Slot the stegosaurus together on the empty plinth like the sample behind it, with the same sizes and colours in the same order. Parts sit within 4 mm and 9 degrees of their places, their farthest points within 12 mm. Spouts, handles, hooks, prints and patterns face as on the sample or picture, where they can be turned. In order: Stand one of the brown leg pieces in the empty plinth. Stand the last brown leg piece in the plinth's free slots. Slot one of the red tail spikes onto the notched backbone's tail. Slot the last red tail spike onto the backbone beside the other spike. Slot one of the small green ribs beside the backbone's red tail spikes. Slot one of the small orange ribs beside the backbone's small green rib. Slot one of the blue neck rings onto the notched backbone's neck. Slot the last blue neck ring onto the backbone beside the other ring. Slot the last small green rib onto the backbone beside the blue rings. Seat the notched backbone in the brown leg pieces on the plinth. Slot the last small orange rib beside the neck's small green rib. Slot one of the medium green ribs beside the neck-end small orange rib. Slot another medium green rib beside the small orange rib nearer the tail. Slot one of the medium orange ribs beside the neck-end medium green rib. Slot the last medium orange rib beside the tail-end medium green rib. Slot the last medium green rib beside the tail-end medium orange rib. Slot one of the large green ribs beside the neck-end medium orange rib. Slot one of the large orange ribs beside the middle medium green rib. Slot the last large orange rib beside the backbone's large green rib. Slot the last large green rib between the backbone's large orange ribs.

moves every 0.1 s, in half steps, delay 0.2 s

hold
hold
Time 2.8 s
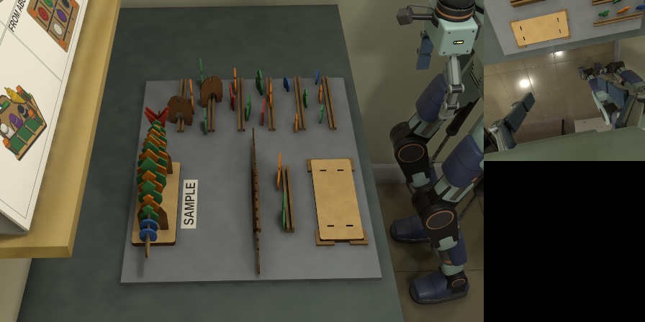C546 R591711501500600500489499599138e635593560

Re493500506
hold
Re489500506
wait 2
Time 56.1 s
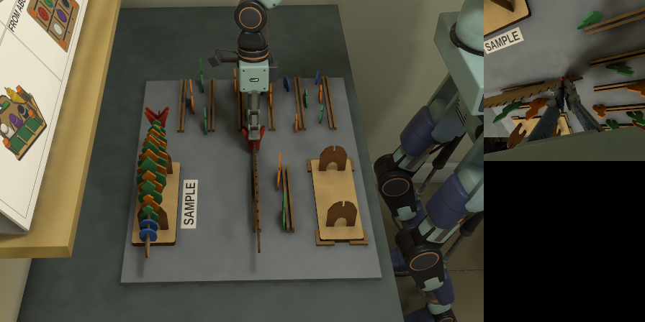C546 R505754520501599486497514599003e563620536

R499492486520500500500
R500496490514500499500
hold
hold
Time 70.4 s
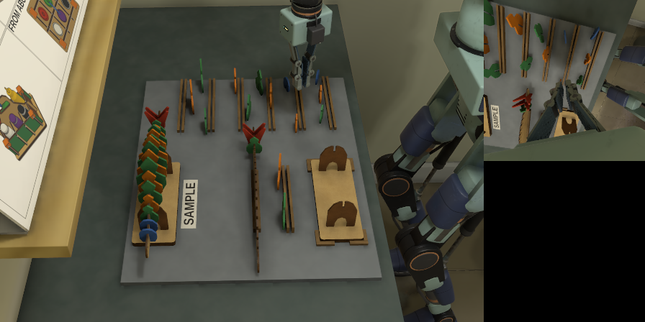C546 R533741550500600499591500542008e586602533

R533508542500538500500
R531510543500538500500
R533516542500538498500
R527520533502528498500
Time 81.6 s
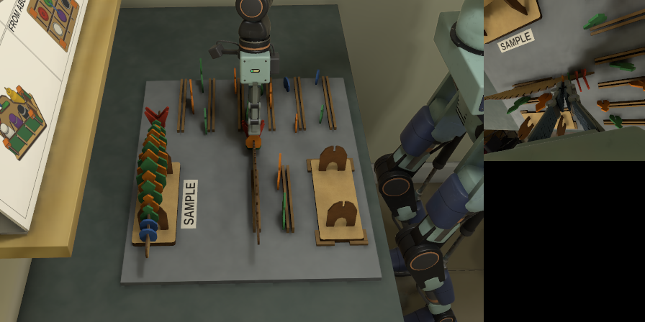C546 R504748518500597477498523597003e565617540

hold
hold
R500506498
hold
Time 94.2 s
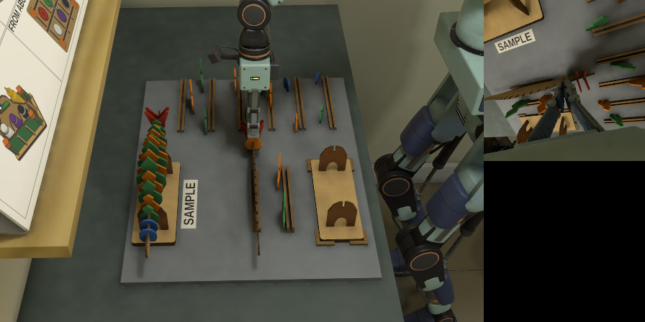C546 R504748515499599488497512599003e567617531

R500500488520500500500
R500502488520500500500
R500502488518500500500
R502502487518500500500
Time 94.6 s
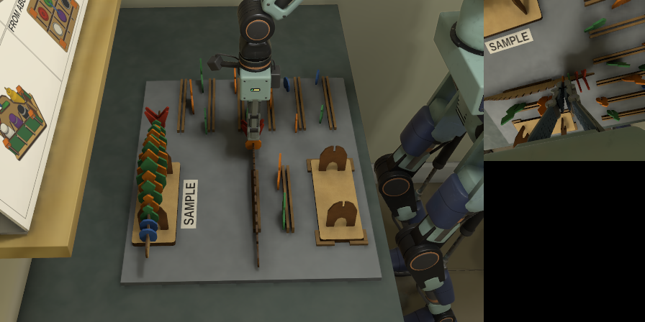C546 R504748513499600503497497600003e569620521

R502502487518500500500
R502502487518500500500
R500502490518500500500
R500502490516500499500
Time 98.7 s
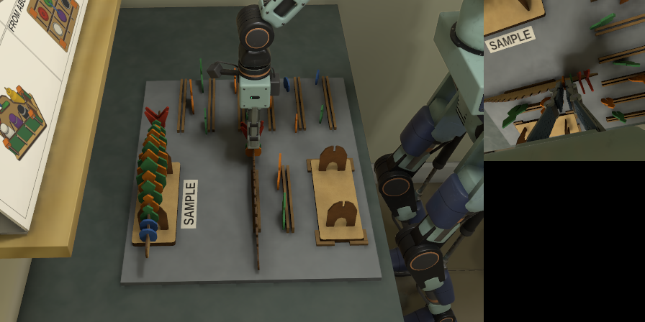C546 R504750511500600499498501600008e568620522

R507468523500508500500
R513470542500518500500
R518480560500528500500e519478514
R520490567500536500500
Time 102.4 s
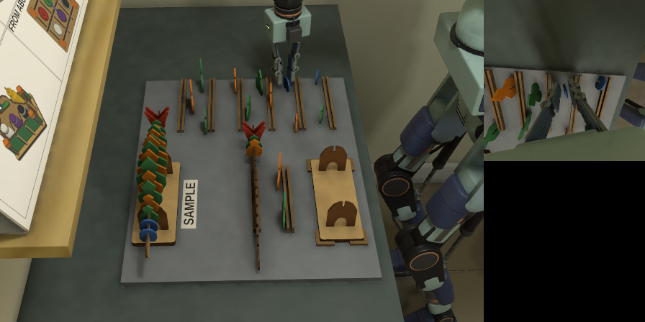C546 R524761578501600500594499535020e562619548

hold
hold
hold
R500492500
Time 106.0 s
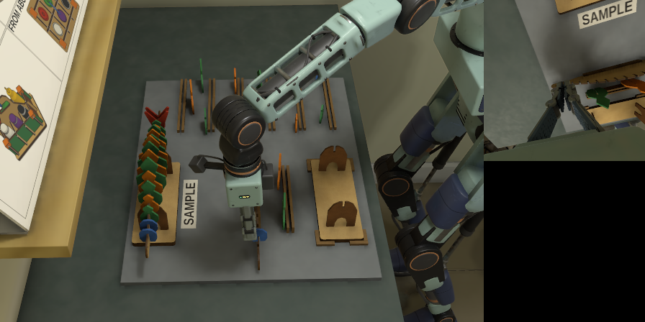C546 R501751448506600501498499600003e565654494

hold
hold
hold
R500502500499500504500
R500502500500502508500
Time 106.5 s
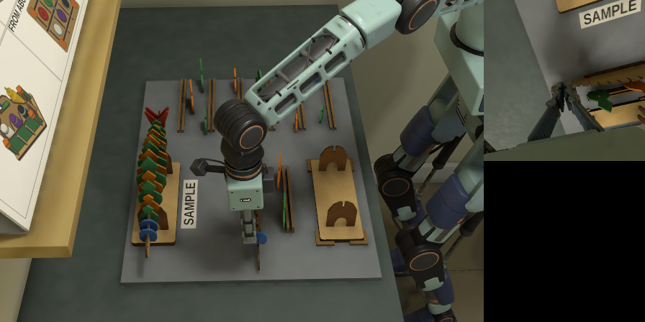C546 R501752448505600501498499600003e566654494

R500500502500502508500
R500504502499500506500
R500506500
R500508500
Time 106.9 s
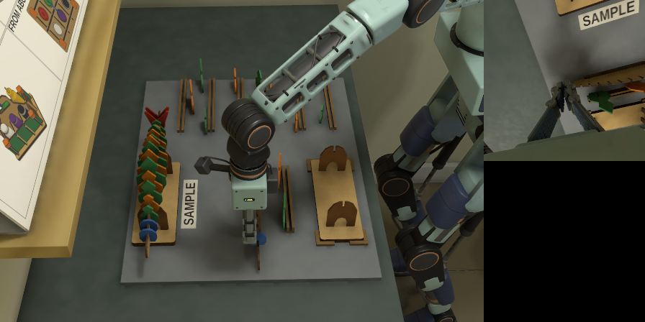C546 R501753448500600500498500600003e568649493

R500508500
R500506500
R500504500
hold
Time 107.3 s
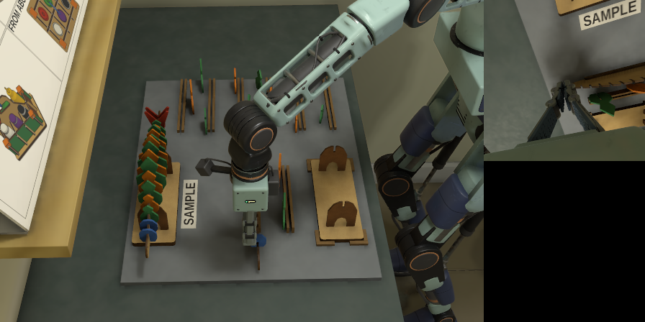C546 R501754448500600500498500600003e568650493

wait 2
R500504500
R500508500
R500512500
R500512502
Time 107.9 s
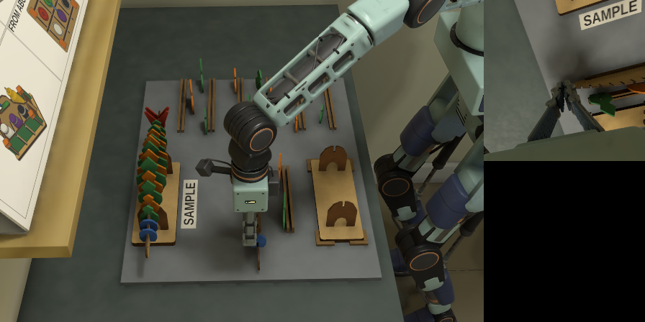C546 R501754448500600500498500600003e568650493

R500510502
hold
hold
hold
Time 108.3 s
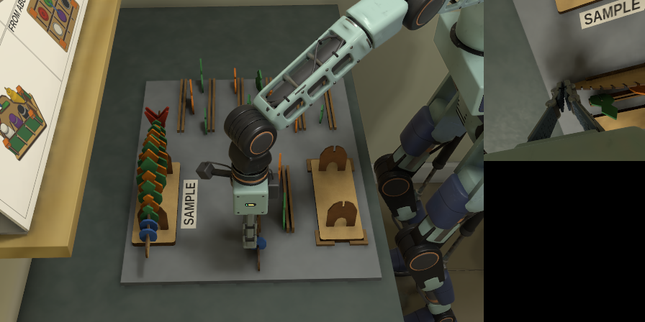C546 R501756448500600500498500600003e568651493

hold
R500504500502500500500
R500504500506500501500
R500504498510500500500
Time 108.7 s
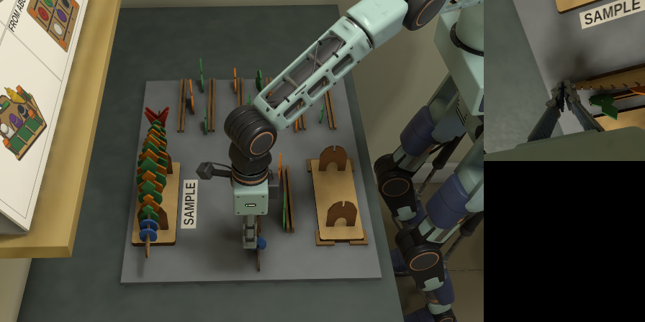C546 R501756448500600501498499600003e568652493

R500502498510500500500
R500504498508500500500
R502506500
R502506500
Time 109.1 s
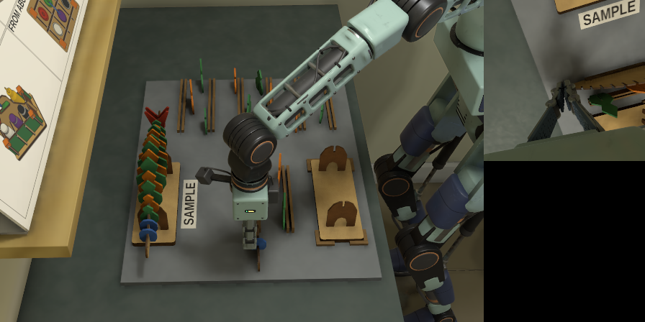C546 R501757447500600507498493600003e568657491

R500504500
hold
hold
hold
R500504500
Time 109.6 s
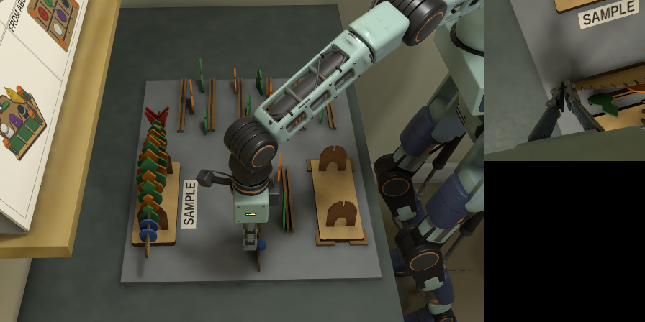C546 R501757447500600508498492600003e568657490

R500508500
R500512500
R500516502
R500514502
R500510500
R498510500
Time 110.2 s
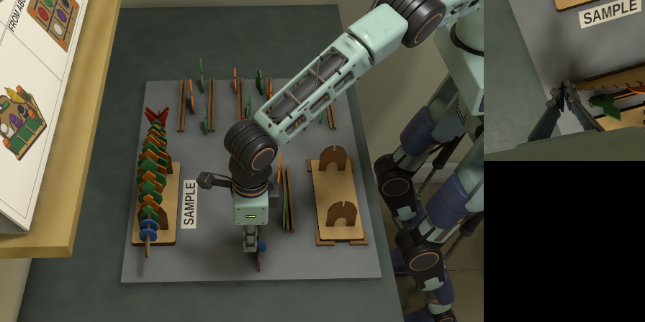C546 R501759448500600508498492600003e568658490

R498512500
R500512502
R500510502
hold
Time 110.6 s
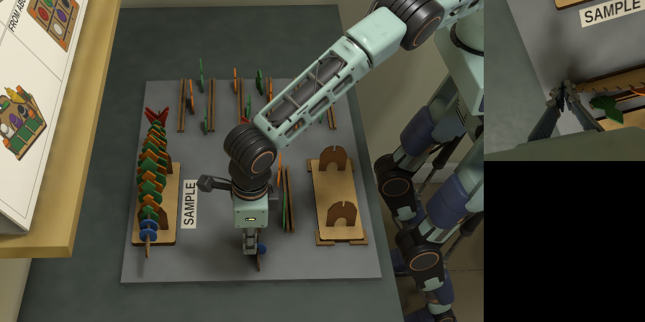C546 R501761448500600508498492600003e567659490

R500508500
R500504500
R500500500
hold
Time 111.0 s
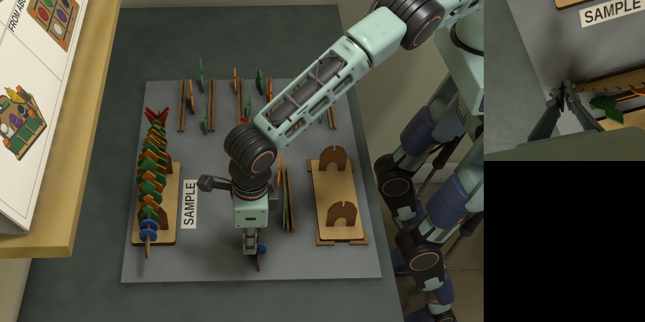C546 R501761448500600508498492600003e567659490

hold
R499496504492498502500
R499494506484498501500
R499494506488500500500
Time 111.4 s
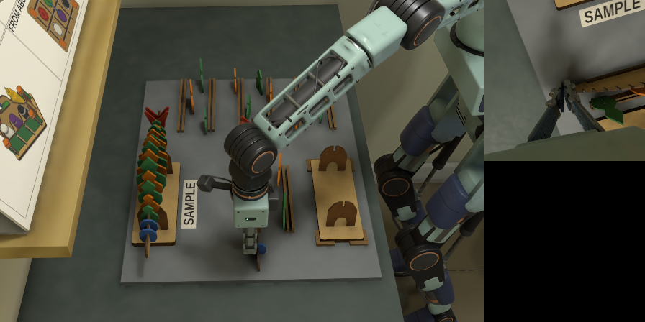C546 R501761448499600506498494600003e568657491

hold
hold
hold
hold
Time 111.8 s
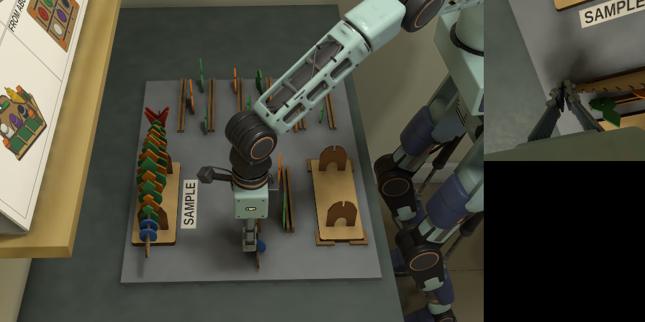C546 R501760449499600500498500600003e567652493

R500500500500500500514
hold
hold
hold
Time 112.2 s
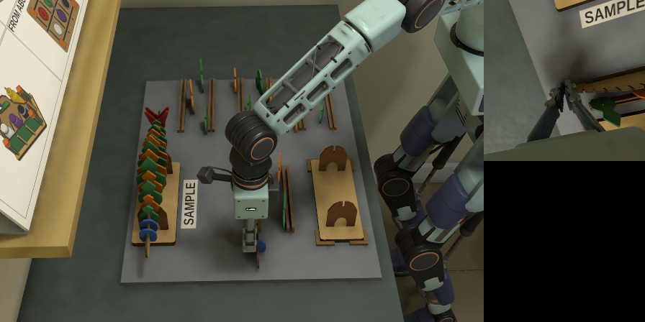C546 R501760449499600500498500600017e567652493

R500494500
R500480500
R503458504
R505432515500494500500
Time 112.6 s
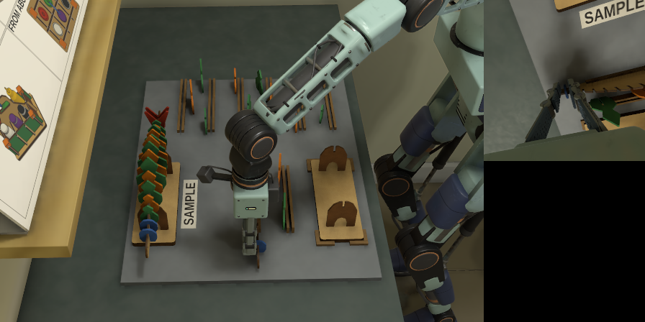C546 R501758449499600500498500600020e568651493

R511418534500488500500e524424520
R519428564500480500500
R527450584500472500500
R533472602502470500500
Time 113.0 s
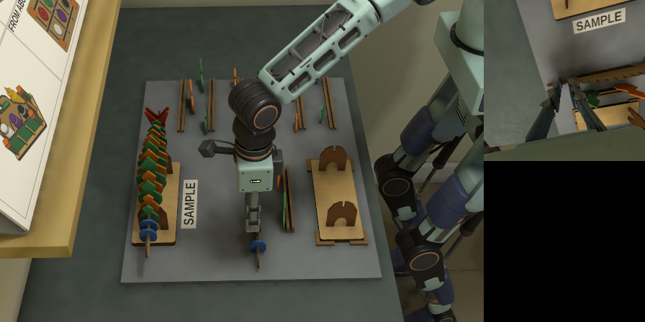C546 R504743456499600500489500599020e572635498

R534486605502470500500
R535496605502470498500
R534502607502470498500
R534506607502470500500
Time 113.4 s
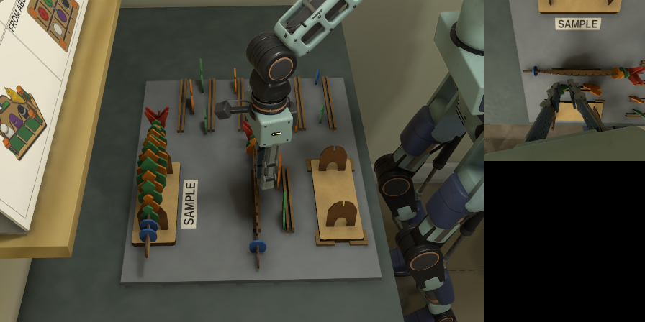C546 R511739479498600499466500594020e577619511

R536508607502470500500
R536506607502470498500
R534506605502470498500
R534506605502470500500
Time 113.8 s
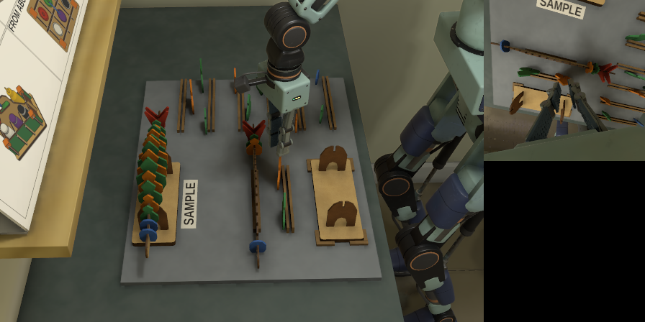C546 R519740502499600499445500584020e579609524

R535506603502470500500
R536506607502470500500
R534506607502470500500
R534506605502470498500
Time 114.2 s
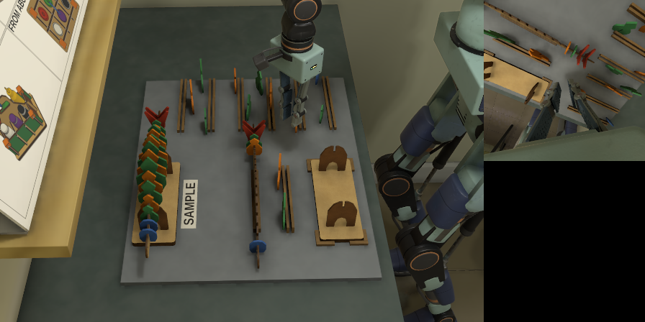C546 R526741525499600499427499569020e582604537

R535506605502470498500
R534506605502470500500
R536508607502470500500e511492547
R535510605502470500500
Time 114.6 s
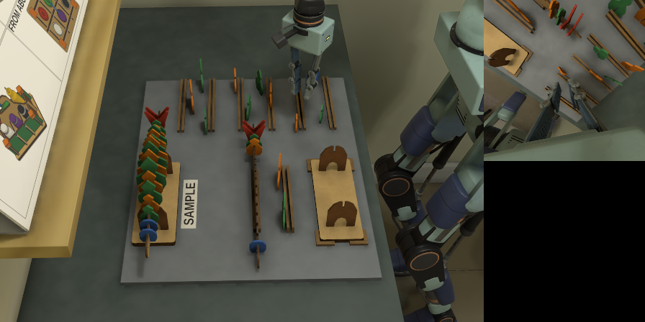C546 R534743549499600499414500550020e584601550

R535514603502470500500
R532518600502474500500
R527524582502480500500
R519526553502488500500
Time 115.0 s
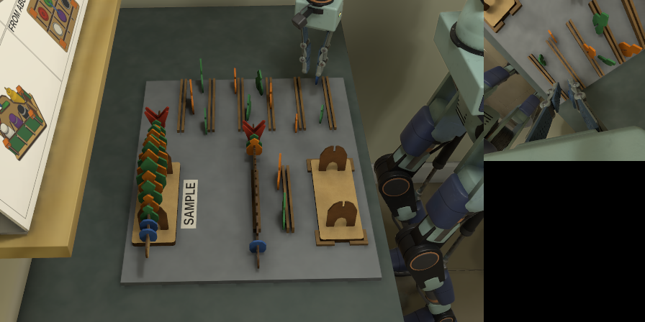C546 R541746571499600500405499531020e586600562

R509522527
R502510510
hold
hold
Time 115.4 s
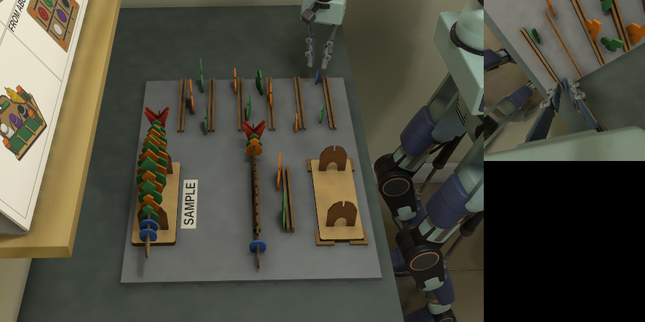C546 R544750579499600500403499525020e584602567

R500500500
R500504500
R502514498
R501526496
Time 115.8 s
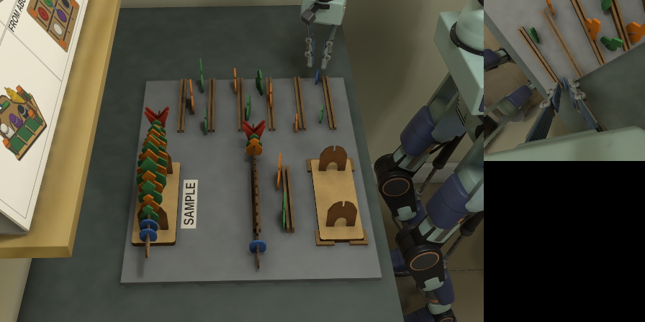C546 R544750579499600500403499525020e583602567

R501540496500498498500
R499546496
R500538498500500500500
R502524500
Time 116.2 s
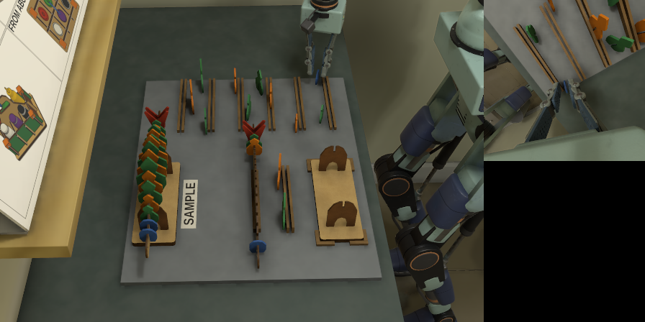C546 R544758578500600500403500525020e577607569

hold
R500502500
hold
hold
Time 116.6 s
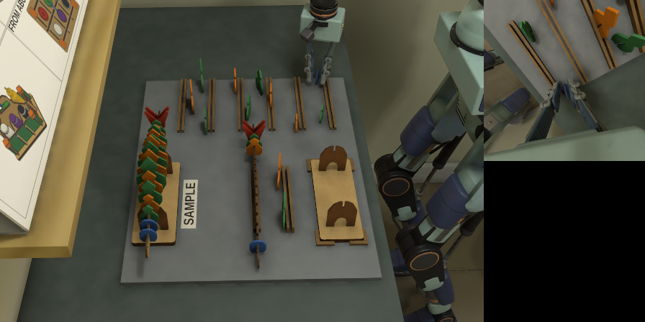C546 R544761578500600500403500525020e575609569

R500500500500500500480
hold
hold
hold
hold
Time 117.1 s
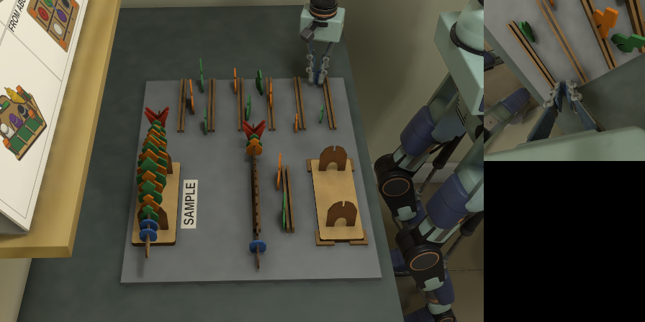C546 R544761578500600500403500525004e575609569

hold
R500494500
R500482500
R498472492
R491464473500504500500
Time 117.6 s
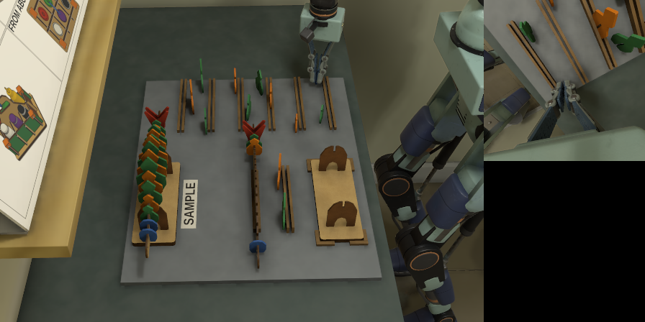C546 R544760578500600500403500525003e576608569

R481460449500510500500
R472462424500518500500
R468468411500524500500
R466474405500528498500
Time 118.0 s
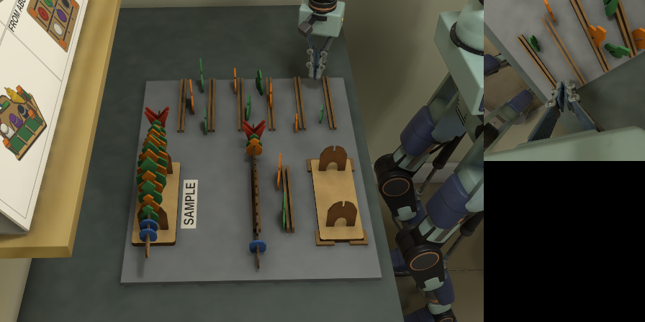C546 R541752570500600500405499530003e581603560

R466478403500530498500
R466480403500528500500
R466480401500528500500
R464480401498530500500
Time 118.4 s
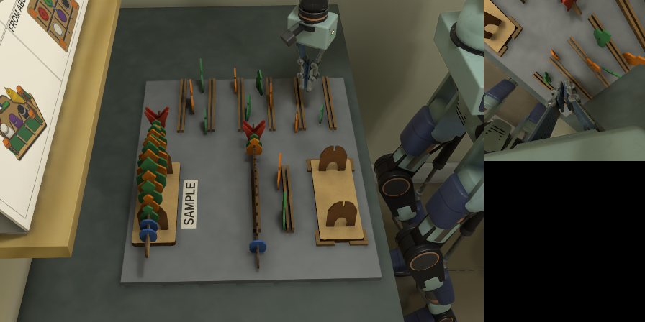C546 R534747549501600501413500550003e581603546

R464482403498530500500e501510443
R466482403500528500500
R466480401500528500500
R466480403500528500500
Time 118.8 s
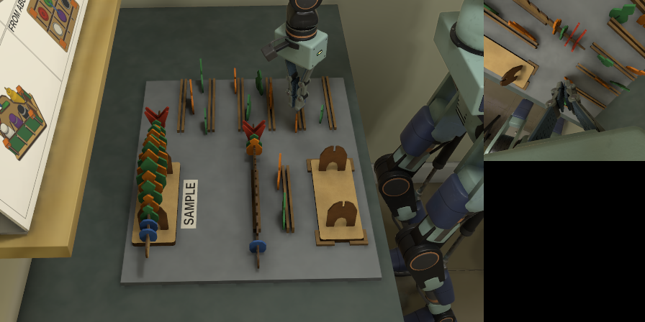C546 R526742528501600501426500567003e581605533

R466480405498528500500
R466482403498530500500
R466482403500530500500
R466480403500528500500
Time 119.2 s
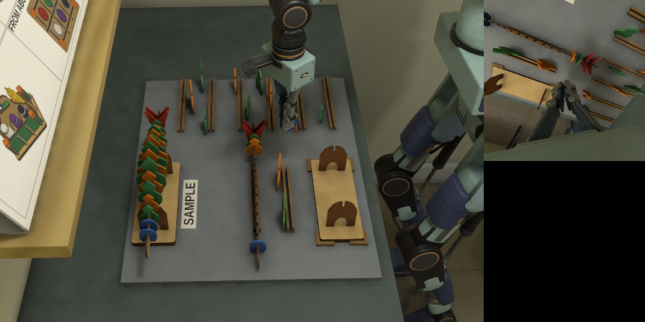C546 R519738507501600501442500582003e580610523

R466482405500528500500
R466482403498528502500
R466486403498528502500
R466494403500528500500
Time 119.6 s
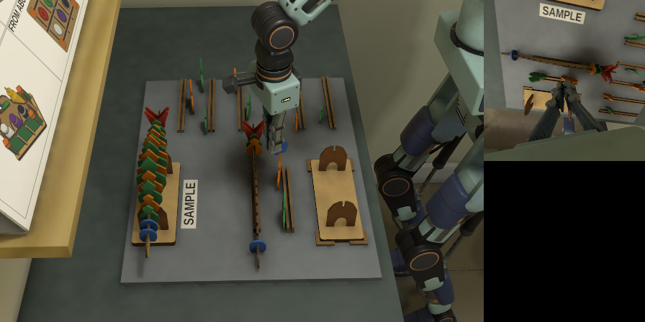C546 R512734485502600502462499593003e578617512

R466510405500528500500
R467530409498528500500
R472550422498526500500
R481568447498522500500
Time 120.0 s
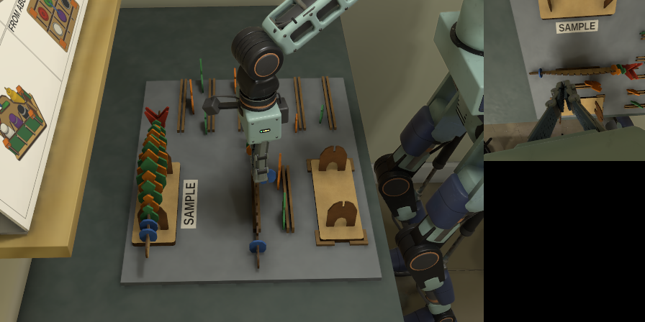C546 R504734464503600502483498599003e572632501

R488572470498516502500
R493556487498508502500
R497532496
R498512500
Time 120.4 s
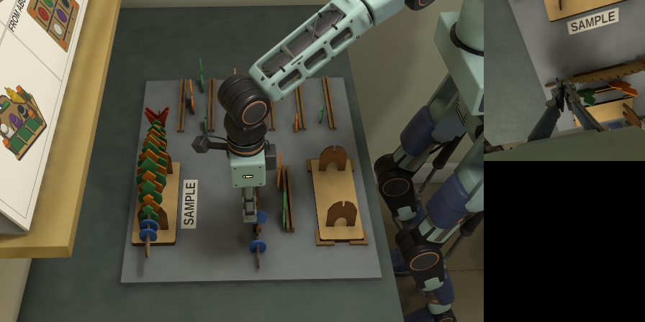C546 R501748454503600502498498600003e568646495

hold
hold
hold
R502502502500500502500
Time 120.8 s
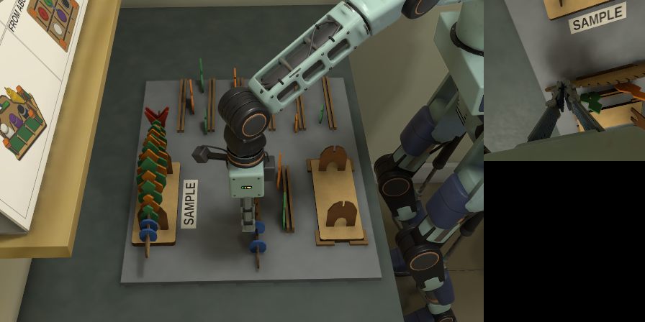C546 R500751454502600501498499600003e568647495

R504506501499500504500
R504508501499500504500
R500508500
R498508498
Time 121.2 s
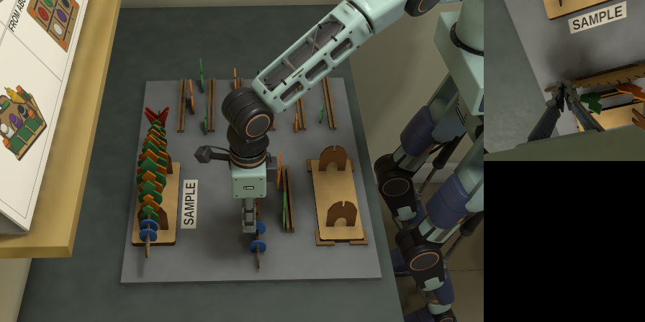C546 R501752454500600501498499600003e569645495

R500510500
R500508500
hold
hold
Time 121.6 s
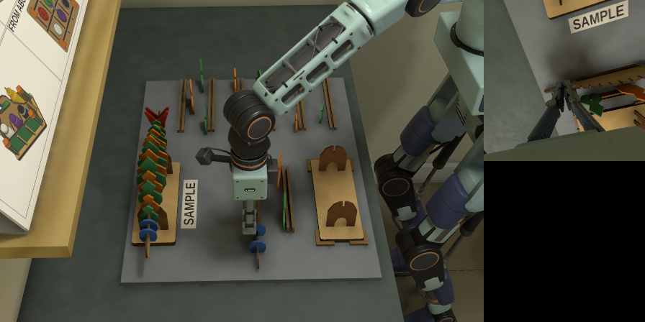C546 R501753454500600501498499600003e569646495

hold
R500502498504500501500
R501504496508500500500
R501504494510500500500
R501504494510500500500
